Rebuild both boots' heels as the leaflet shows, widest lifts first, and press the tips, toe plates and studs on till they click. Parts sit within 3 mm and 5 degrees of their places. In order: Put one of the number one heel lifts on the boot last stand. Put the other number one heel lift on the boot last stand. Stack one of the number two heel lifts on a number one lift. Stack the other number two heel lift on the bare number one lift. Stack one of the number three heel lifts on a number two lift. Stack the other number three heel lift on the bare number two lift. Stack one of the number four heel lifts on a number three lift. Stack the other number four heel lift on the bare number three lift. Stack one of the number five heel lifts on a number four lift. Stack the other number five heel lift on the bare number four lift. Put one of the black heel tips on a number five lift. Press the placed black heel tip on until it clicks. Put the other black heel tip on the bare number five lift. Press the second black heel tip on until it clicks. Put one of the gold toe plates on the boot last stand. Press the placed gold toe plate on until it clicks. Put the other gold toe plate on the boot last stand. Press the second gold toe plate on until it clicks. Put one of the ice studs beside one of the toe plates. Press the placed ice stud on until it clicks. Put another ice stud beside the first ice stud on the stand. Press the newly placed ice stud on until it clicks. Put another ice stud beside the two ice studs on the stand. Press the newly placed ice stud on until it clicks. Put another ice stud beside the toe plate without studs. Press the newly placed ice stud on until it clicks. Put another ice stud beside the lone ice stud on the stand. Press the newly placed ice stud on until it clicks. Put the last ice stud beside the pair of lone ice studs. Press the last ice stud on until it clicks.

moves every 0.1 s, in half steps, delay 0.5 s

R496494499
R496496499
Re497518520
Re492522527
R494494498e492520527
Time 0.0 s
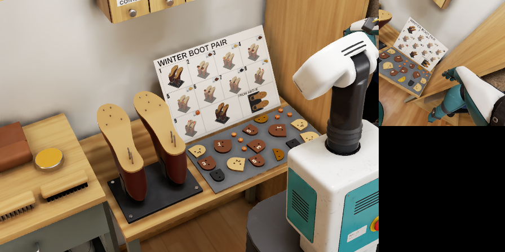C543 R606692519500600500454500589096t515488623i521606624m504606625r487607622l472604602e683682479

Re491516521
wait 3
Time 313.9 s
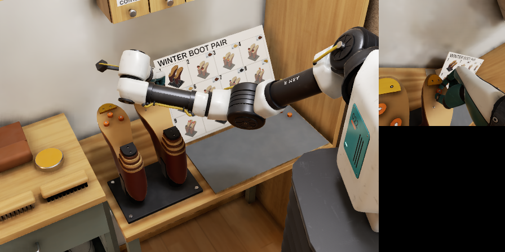C543 R461731531500600500521500598004t516533624i516560626m507544567r490542559l479541554e530697478

R501484498
R502488497
Rt500507499i501493498
R504496498
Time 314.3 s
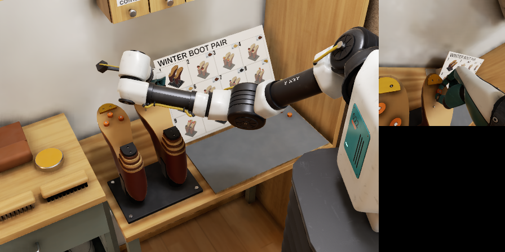C543 R461731531500600500521500598004t516533624i516560626m507544567r490542559l479541554e530697478

hold
hold
hold
hold
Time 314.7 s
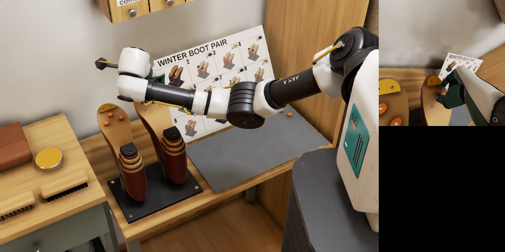C543 R460729531500600500521500598004t516533624i516560626m507544567r490542559l479541554e530697479

hold
R505496497
R507496498
hold
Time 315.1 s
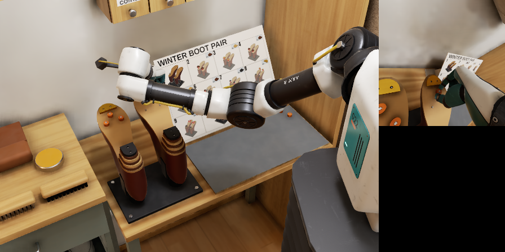C543 R460729531500600500521500598004t516533625i516560626m507544567r490542559l479541554e530697479

hold
hold
R502500497
R502504497
R502506497
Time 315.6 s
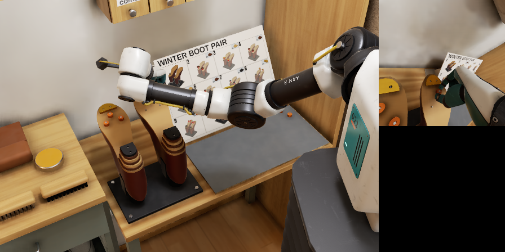C543 R461729531500600500521500598004t516533625i516560626m507544567r490542559l479541554e530697479

R502504497
R502504497
R501506498
hold
hold
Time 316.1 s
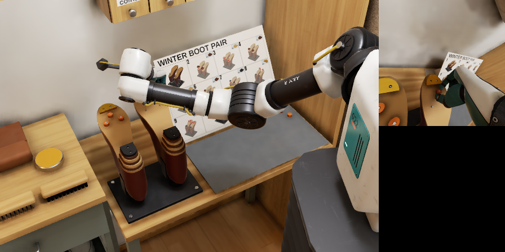C543 R461730531500600500521500598004t516533625i516560626m507544567r490542559l479541554e531698479

hold
Rt500505499i501495499
Rt500502500i500498500
Rt500499500i500501500
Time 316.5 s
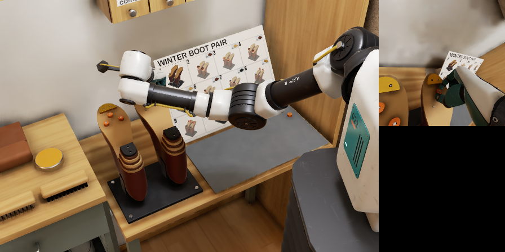C543 R461731531500600500521500598004t516533625i516560626m507544567r490542559l479541554e531698479

Rt500497500i499503500
Rt500495499i499505499
Rt500494499i499507499m500500502r500500502l500499502
Rt500497499l500499504
R504496498i500505500
R504494498m500500502r500500502l501499503
R503486500t500501500m500500502r500500502l501499502
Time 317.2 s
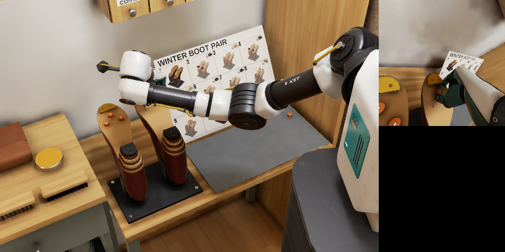C543 R461731531500600500521500598006t516531625i515561626m507544567r490542559l479541554e531698479

R501478498i500499500r500500502
R500478497i500498500m500500502r500500502l500500501
R501486498i500497500m499500502r500500502
R501492498
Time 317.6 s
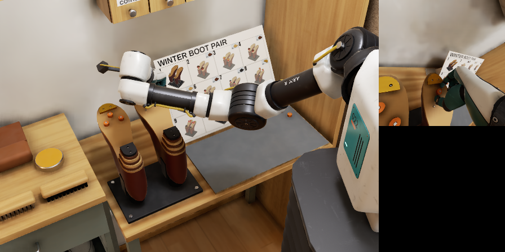C543 R461732531500600500521500598013t515527624i515567625m507544568r490542561l478540557e531698478

Rm500500502r500499501
Rt499504500i500495500m500500503r500499501
Rr500499501
Ri500495500
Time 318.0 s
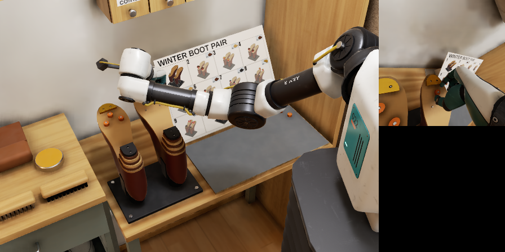C543 R461729531500600500521500598013t515528624i515568625m507544570r490541563l479539559e530697479

Rt500504500i500495500
Ri500495500
Rt500503500i500495500
Rt500504500i500497500
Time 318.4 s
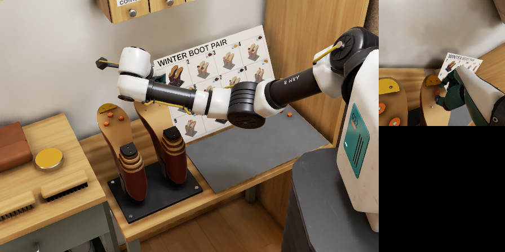C543 R461729531500600500521500598009t515530624i515564626m506543573r490540565l478539559e530697479

Rt501500500
Rt501506498i502492497m500500499r500500499l500500499
Rt500502500i500499500m500500499r500500501l501500500
Rt500505499i501495498r500500499
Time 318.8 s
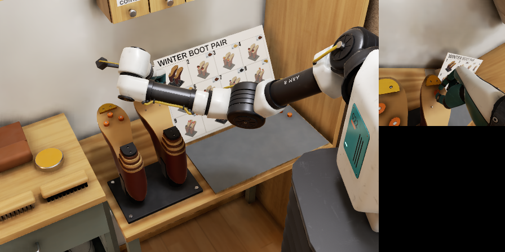C543 R461729531500600500521500598002t515534624i516558626m506544574r490540566l478539559e530697479

R501504498t500509497i501492497m500500497r500500498l501501498
R501514498t500499501i500503501m500500501r500500501l500500501
R502522497i499504501r500500501l500500501
R504532495t500499500i500502500m500500502
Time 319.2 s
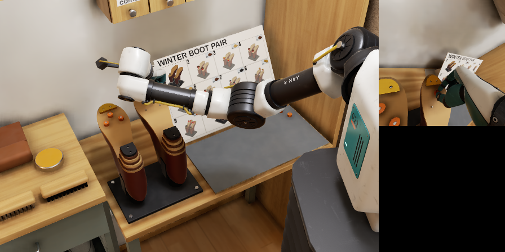C543 R461729531500600500521500598000t516537623i517553624m506544574r490540565l478539559e530697479

R504538498t500504499i500497499m500500498r500500498l500500498
R504542495m500500497r500500497
Rm500500497
R502540494t501507498i501497499m500500497r500500497l501500497
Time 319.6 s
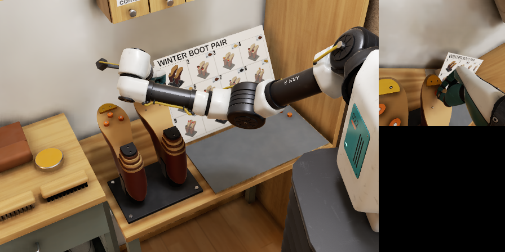C543 R461729531500600500522500598000t515540623i517551624m506543573r490540565l479539559e530697479

R502526494t501508497i501496498m500500497r500500497
R501508493m500500497
R501490493t500507498i500496499m500500497r500500497l500501498
R502472494t501509497i501494498m500500497l500501498
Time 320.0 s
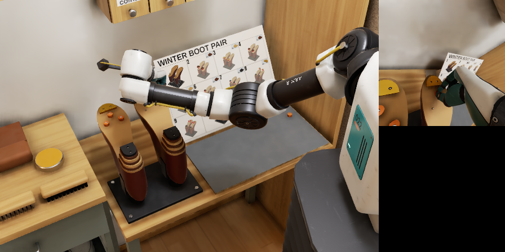C543 R461730532498600502522499598000t515538624i517550624m506544572r490540564l479539558e530697479

R502466494t501511496i501492497m500500497r500501497l500501498
R504470495t500498501i499505502m500500503r500502505l500499502
R504482495r500500507l501498504
hold
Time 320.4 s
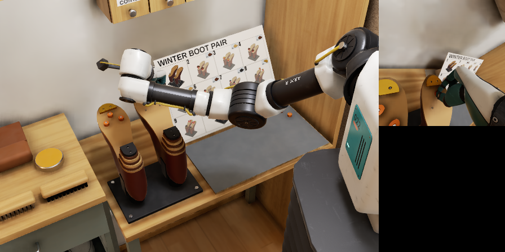C543 R461730531500600500522500598000t515539624i517551624m506544568r490540561l479539555e530697479

Rm500500502l500500502
Rm500500502l500500502
Rm500500502
Rm500500502
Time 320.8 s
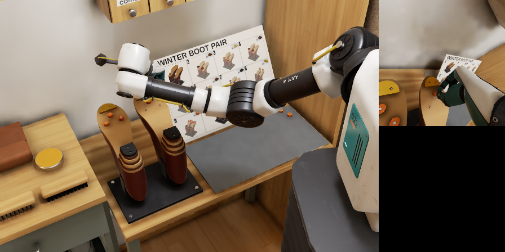C543 R461725531500600500521500598000t515539624i517553625m506544568r490541561l479540554e530697479

Rm500500502l500501501
R504496498t500496500i499504500m500500502
R516492502t500490500i499510500m500500502
R534490512500498500500t500490500
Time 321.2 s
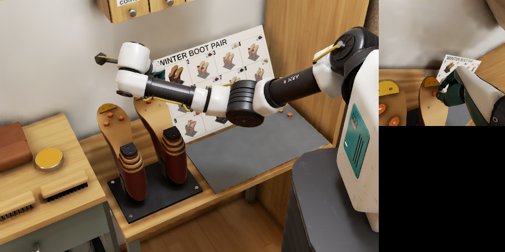C543 R461725531500600500521500598000t515538624i516556626m506544572r490540566l479538559e529696479

R565498524
R595510538500498500500
R615524545500502500500
R619532546500508500500
R616546547500520500500
R612556546500528500500
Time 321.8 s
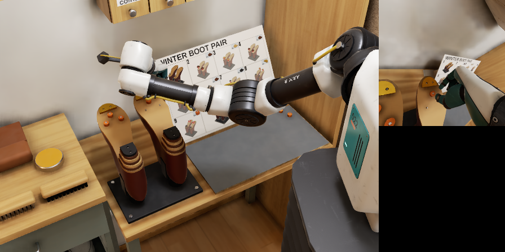C543 R463724532500600500521500598008t515530624i515563626m506544574r490540566l479539559e532697482

R603568544498540499500
R599576546498548499500
R595580545500552500500
R596580546500550500500
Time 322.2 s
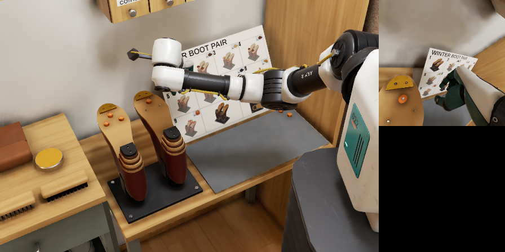C543 R484729541500600500523500597012t515528624i515565626m506544574r490540566l479539559e556699498

R600574544500544500500
R606568546500538500500
R612562546500532500500
R613556544500524500500
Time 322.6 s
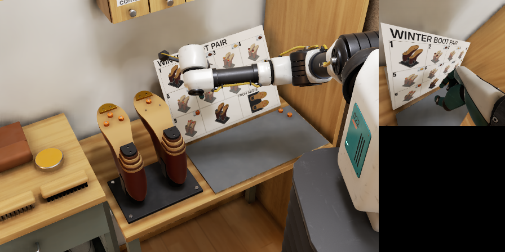C543 R505743550500600500546500589012t515527624i515565626m506544574r490540566l479539559e573692510

R616552544501516498500
R619548544501510498500
R619544544
R617540542500500500500
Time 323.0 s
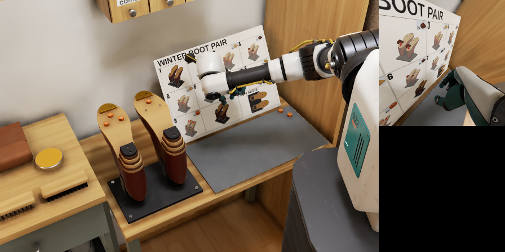C543 R528761562499600500574501568012t515527624i515565626m506544574r490540566l479539559e583687514

R599534536
R578530527500496500500
R547526515
R520522503
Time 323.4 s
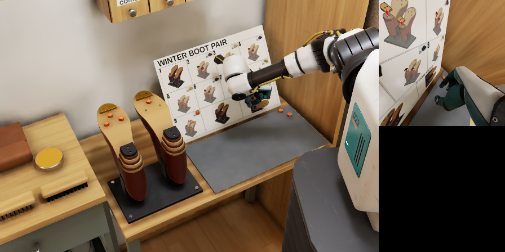C543 R552772571500600500581500559012t515527624i515565626m506544574r490540566l479539559e591682516

R502514497
R498506496
hold
hold
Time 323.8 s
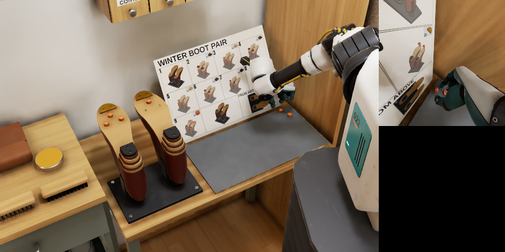C543 R570780578500600499580501561012t515527624i515565626m506544574r490540566l479539559e596683515

hold
hold
hold
R497494495
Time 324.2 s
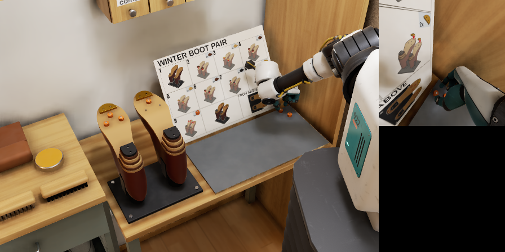C543 R572783579500600499579501561012t515527624i515565626m506544574r490540566l479539559e596686513

hold
R497494498
hold
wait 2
R500502497
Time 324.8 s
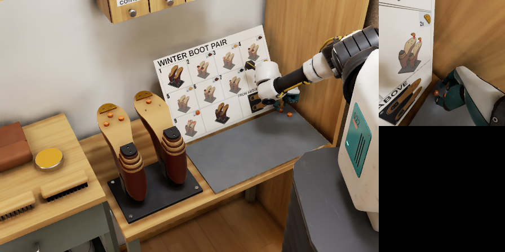C543 R571784579500600500579501561012t515527624i515565626m506544574r490540566l479539559e596686513

R500508497
R500514497
R498516496t500502500i500497499
R499512494t501506499i501493498m500500498r500500499l500500499
R498506496t500501500i500498500m499500500r499500500l501500500
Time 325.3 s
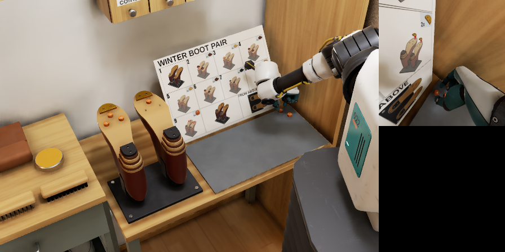C543 R571783579500600500579501561012t515527624i515565626m506544574r490540566l479539559e595687513

R500500497t500504499i500497499m500500499r500500499l500500499
Rt500504499i500497499m500500497r500500497l500500498
hold
Rm500500497r500500497l501500497
